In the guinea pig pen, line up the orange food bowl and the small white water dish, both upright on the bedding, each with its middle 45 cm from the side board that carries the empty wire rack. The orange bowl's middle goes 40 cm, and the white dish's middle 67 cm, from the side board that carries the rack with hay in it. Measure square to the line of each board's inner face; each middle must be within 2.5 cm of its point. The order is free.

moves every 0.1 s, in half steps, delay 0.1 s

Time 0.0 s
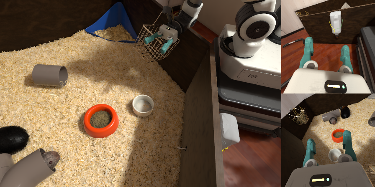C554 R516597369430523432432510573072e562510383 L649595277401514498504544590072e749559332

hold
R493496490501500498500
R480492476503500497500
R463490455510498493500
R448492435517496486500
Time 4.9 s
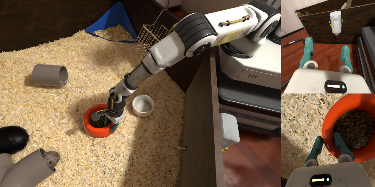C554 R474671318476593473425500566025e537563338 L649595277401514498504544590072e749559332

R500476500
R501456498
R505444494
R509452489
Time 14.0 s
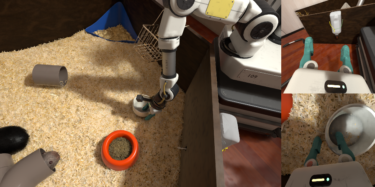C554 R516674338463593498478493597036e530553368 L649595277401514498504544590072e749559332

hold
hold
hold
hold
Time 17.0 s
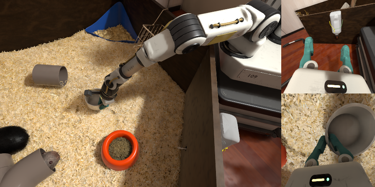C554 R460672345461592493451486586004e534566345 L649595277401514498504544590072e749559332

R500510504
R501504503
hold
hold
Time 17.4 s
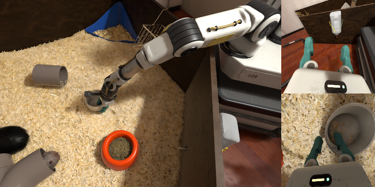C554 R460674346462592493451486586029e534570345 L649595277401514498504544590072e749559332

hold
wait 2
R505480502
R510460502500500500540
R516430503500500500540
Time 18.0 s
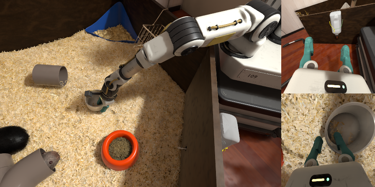C554 R461673346462592493451486586029e534569345 L648595277401514498504544590072e749559332

R524412504500500500540
R536400507500500500540e519388506
R547400508500500500529
R555408509
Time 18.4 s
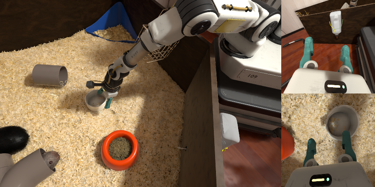C554 R466656347461592494451485586069e536551345 L649595277401514498504544590072e749559332

R557418510
R549440509
R536458507
R520478505
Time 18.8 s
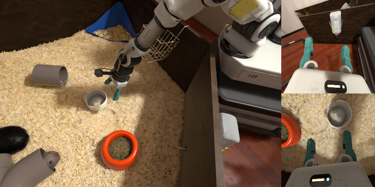C554 R476642349461592493451485586072e542533348 L649595277401514498504544590072e749560332

hold
hold
hold
hold
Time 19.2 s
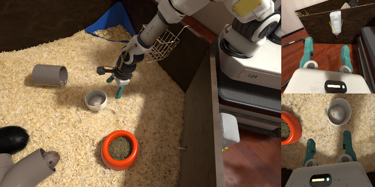C554 R477641349461592494451485586072e544530349 L649595277401514498504544590072e749559332

hold
hold
hold
hold
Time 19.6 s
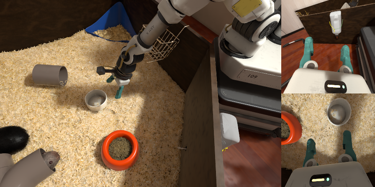C554 R477641349461592494451485586072e544530349 L649595277401514498504544590072e749559332

hold
hold
hold
hold
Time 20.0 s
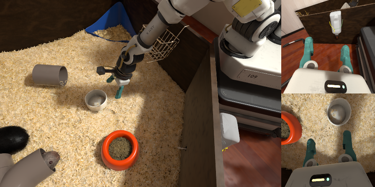C554 R477641349461592494451485586072e544530349 L649595277401514498504544590072e749559332

done
